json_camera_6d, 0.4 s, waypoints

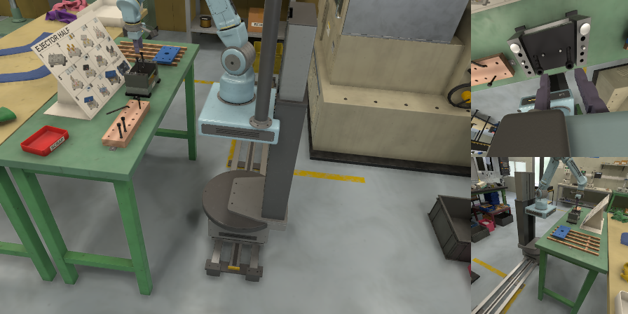R -411 -451 1463, -4 73 68, 14 -67 73, 36. Base. Camera 1597, 4 -77 -63
{"arm": {"position": [-0.411, -0.451, 1.463], "rotation": [-0.990, -0.119, 0.076, 0.136, -0.671, 0.729], "gripper": 0.036}, "base": [0.000, 0.000, 0.000]}

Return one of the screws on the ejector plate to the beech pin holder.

{"arm": {"position": [-0.414, -0.437, 1.444], "rotation": [-0.990, -0.117, 0.073, 0.131, -0.629, 0.767], "gripper": 0.072}, "base": [0.000, 0.000, 0.000]}
